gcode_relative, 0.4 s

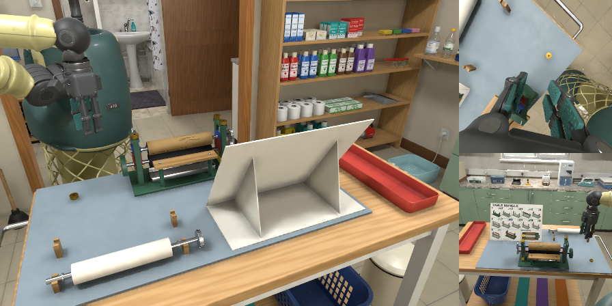R 580 -315 1100, 0 -2 -100, -99 13 0, 42. Base. Camera 1388 -724 1439, -54 70 -46, 79 61 0

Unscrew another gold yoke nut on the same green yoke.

G91 G1 X49.8 Y74.8 Z-1.0 A0.2 B-0.3 C-25.2 S41.7
M100 (base) -0.4 -0.1 0.0
